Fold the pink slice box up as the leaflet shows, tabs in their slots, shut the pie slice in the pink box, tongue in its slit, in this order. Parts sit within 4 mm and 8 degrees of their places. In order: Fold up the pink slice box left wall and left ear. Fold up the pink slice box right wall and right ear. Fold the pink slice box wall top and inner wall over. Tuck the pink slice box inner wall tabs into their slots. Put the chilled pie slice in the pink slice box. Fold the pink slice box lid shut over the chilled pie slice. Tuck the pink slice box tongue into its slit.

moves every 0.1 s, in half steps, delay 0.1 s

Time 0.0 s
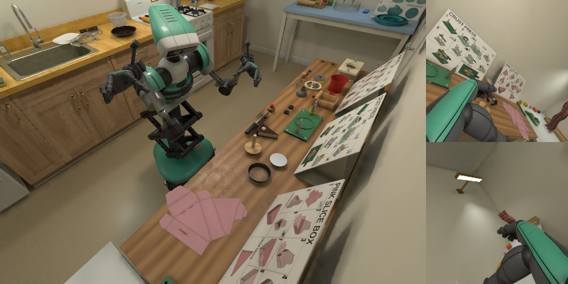C547 R431593392560507420426468441096t515488623i521606624m504606625r487607622l472604602e446679439 L538640492442511419419503559096t515512623i521394624m504394625r487393622l472396602e518708582

hold
R498494501 L498494501
R497482503e514480514 L496482501e501480510
R495468504499500498500e518464527 L497466503499500498500e499460520
R494454506e517454534 L496454506e495446521
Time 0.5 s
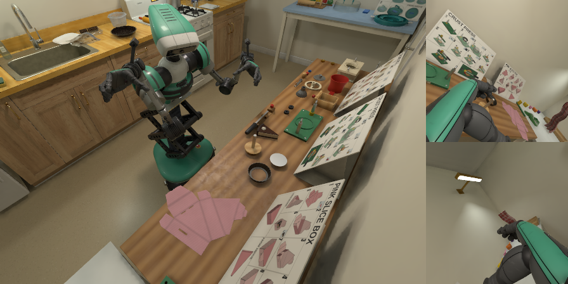C547 R431589392560507420426468441096t515488623i521606624m504606625r487607622l472604602e449674441 L537636492442511419419504559096t515512623i521394624m504394625r487393622l472396602e519704584

R495450504e513448531 L497450503e495442517
R498448501500500500500e510446528 L498448501e497440514
R500452500e508450527 L499450498e496442512
R500458500e503456527 L502458499e493448511
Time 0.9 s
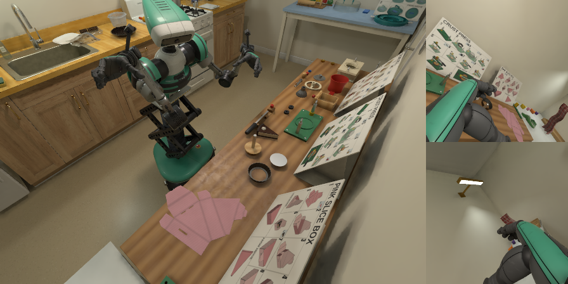C547 R430578393560506421426468441096t515488623i521606624m504606625r487607622l472604602e451663448 L537624493442511419419504559096t515512623i521394624m504394625r487393622l472396602e518691587

R500458500e503458527 L500460500e491450510
R502460499e503458527 L500460500e491450510
R500458500e502458525 L500460500e491450510
R502460499e501458525 L500462500e491452510
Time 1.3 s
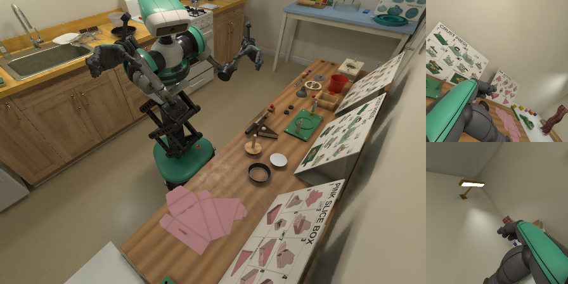C547 R430569392560506421426468441096t515488623i521606624m504606625r487607622l472604602e451653453 L537615493442511419419504559096t515512623i521394624m504394625r487393622l472396602e516680589

R502460499e502458525 L502460499e493450509
R502460499e502456525 L502460499e494450508
R502460499e502458523 L502462499e493452509
R504460499e504456524 L502462499e494452508
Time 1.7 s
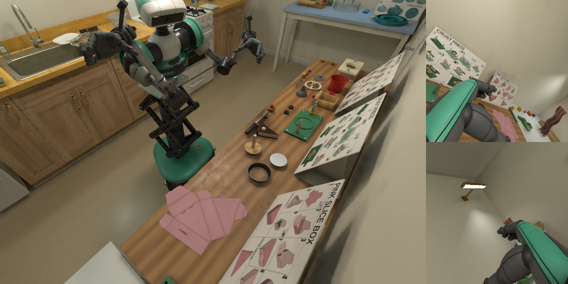C547 R431560392560506421426468441096t515488623i521606624m504606625r487607622l472604602e452644458 L537607493442511419419504559096t515512623i521394624m504394625r487393622l472396602e515670590

R501464497501500502500e508456527 L499464498e494454508
R501474497e506464530 L501474497501500502500e491458510
R502486499e506478528 L502486499e491472510
R504496499e506492517 L502498499
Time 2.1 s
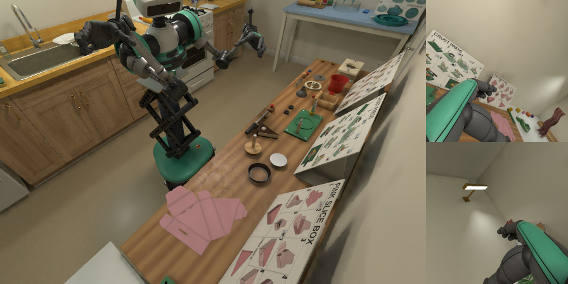C547 R431554392560507421426468441096t515488623i521606624m504606625r487607622l472604602e453636464 L537601493442510420419503559096t515512623i521394624m504394625r487393622l472396602e513661592

hold
R501500497
hold
hold
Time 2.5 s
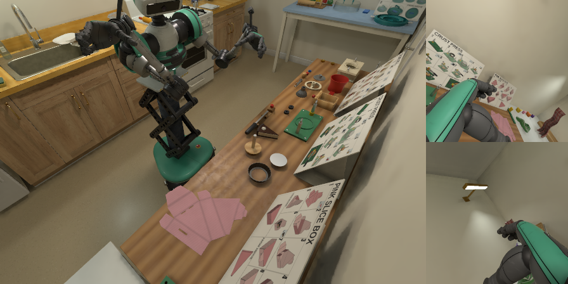C547 R432555391560507421426468441096t515488623i521606624m504606625r487607622l472604602e453636465 L538602492442510419419503559096t515512623i521394624m504394625r487393622l472396602e513661592

B500499500
B501494501
B502487503
B503480505
